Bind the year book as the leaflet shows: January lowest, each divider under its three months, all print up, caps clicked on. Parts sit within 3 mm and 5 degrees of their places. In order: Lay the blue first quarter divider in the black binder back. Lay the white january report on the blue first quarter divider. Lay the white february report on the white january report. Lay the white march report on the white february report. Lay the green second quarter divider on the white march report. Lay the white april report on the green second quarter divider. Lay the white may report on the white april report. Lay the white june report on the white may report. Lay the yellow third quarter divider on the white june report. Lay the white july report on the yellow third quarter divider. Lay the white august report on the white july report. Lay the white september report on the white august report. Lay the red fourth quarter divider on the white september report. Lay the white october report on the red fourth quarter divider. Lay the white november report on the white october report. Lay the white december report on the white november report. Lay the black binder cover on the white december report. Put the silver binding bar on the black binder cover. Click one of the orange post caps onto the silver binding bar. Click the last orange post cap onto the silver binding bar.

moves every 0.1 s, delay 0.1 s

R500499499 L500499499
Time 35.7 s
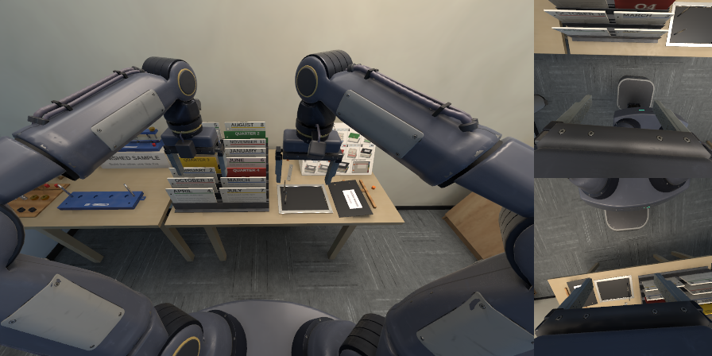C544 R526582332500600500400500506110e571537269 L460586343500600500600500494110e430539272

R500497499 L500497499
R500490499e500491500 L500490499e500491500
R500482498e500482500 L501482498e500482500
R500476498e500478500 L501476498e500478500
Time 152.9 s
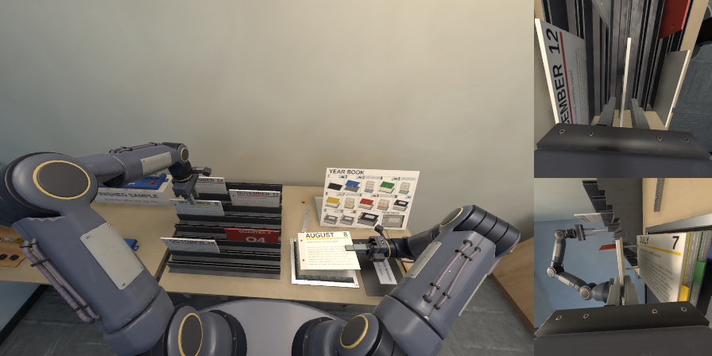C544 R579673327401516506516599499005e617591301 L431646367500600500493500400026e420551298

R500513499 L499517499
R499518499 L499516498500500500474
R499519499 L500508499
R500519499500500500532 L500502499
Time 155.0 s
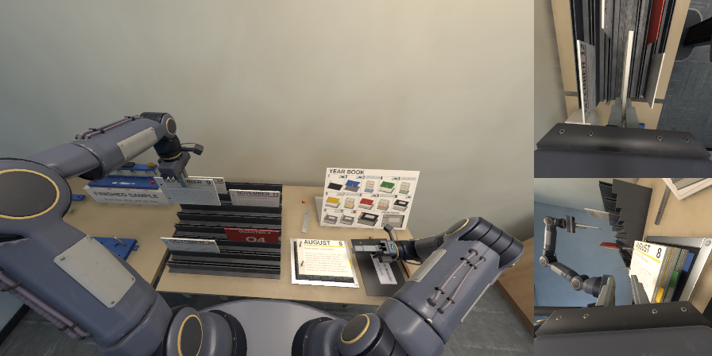C544 R587674328401513508514596525028e622597297 L432617364500600501493501400005e423545286

R482474503519498502500 L546492487495500500500
R482475503518499502500 L552504486494500501500
R482475502518499501500 L553507486494500500500
R482475502519499501500 L552508486494500500500
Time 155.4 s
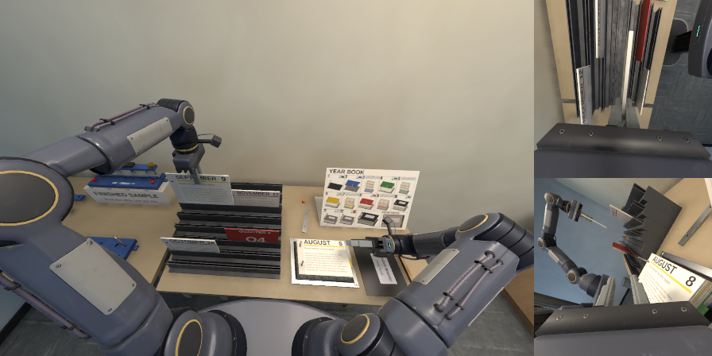C544 R580664330401509509512587549028e621588294 L446610359500600496493496400005e426544287

R482474502519499501500 L552508486494500500500
R482474502519498501500 L553508485494500500500
R482475502518498501500 L552508485494500500500
R481475502518499502500 L553508486494500500500
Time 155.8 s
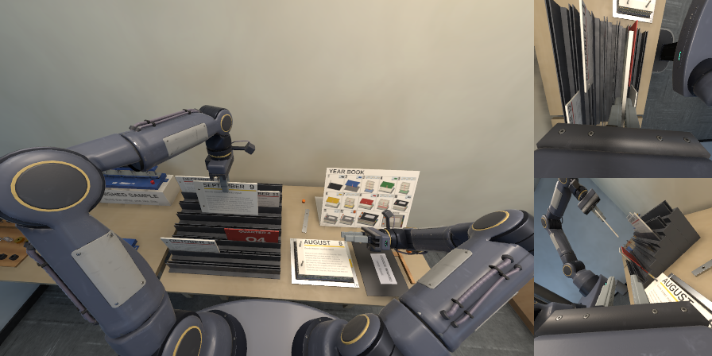C544 R572652331401505509510567574028e619580290 L472615352498599485494485401005e433545294

R481474502519499502500 L552508486494500499500
R480473502519499501500 L552509486494500499500
R479473502517499501500 L551509486494500500500
R477474502511499501500 L552508486494500500500
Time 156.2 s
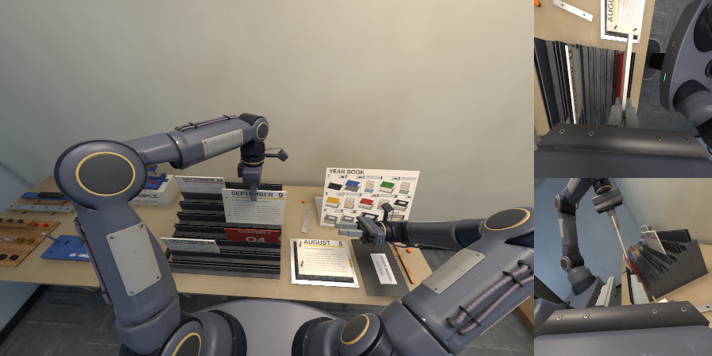C544 R563641333400501508507544590028e616574287 L496619346498597476494476403005e443548304

R478479501 L550508486494500500500
R485487500501500500500 L544508487495500500500
R495495499 L533506490496500499500
L518503494498500499500
